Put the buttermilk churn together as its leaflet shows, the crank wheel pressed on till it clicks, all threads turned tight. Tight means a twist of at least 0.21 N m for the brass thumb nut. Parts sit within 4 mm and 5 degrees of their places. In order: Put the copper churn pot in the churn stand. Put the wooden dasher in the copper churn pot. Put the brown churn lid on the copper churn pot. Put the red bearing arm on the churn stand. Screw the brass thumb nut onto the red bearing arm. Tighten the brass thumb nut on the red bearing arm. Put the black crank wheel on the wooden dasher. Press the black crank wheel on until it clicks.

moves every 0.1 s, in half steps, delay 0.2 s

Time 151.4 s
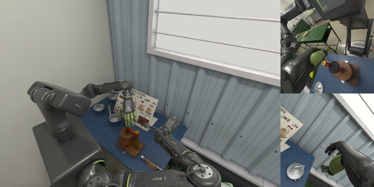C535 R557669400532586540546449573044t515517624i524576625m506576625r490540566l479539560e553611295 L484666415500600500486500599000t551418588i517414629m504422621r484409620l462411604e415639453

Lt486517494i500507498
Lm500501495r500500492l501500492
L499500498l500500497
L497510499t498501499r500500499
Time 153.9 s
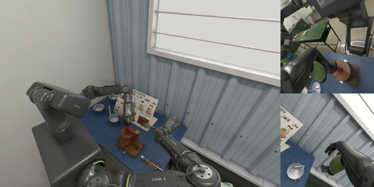C535 R557669400532586540546449573044t515517624i524576625m506576625r490540566l479539560e553611295 L484672416499600500486500599000t521456580i517451625m506456574r490460566l478461560e414642452

L461438508504500494500i500503499
L443450516506500486500
L426460527509500478500e406478508
L416468532512500474500i500501500
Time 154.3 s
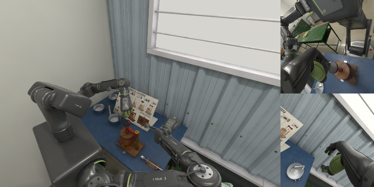C535 R557669400532586540546449572044t515517624i524576625m506576625r490540566l479539560e553611295 L477659417505600503486498599000t521456580i517451625m506456574r490460566l478461560e407637454

L413472531512500474500i500501500
L420476528510500480500
L434480521509500482500
L454486516507500488500
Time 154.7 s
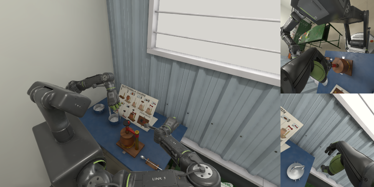C535 R556669400532586540546449573044t515517624i524576625m506576625r490540566l479539560e553611295 L460653425524596512484492598000t521456580i517452625m506456574r490460566l478461560e381633452

L469490510504500494500
L485494505501500497500
hold
hold
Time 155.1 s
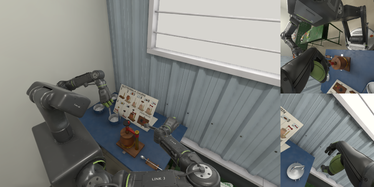C535 R557669400532586540546449573044t515517624i524576625m506576625r490540566l479539560e553611295 L453651428531594515484490598000t521456580i517452625m506456574r490460566l478461560e370631449

L500498496
hold
hold
hold
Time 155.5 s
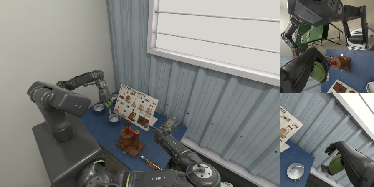C535 R557669400532586540546449573044t515517624i524576625m506576625r490540566l479539560e553611295 L453651428530594515484490598000t521456580i517452625m506456574r490460566l478461560e370631449

hold
hold
hold
hold
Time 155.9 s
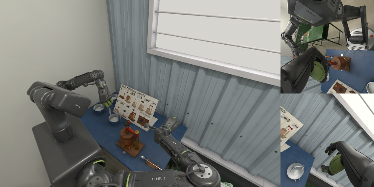C535 R557669400532586540546449573044t515517624i524576625m506576625r490540566l479539560e553611295 L453651428530594515484490598000t521456580i517452625m506456574r490460566l478461560e370631449

hold
hold
hold
hold
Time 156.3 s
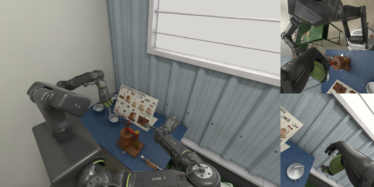C535 R557669400532586540546449573044t515517624i524576625m506576625r490540566l479539560e553611295 L453651428530594515484490598000t521456580i517452625m506456574r490460566l478461560e370631449

done
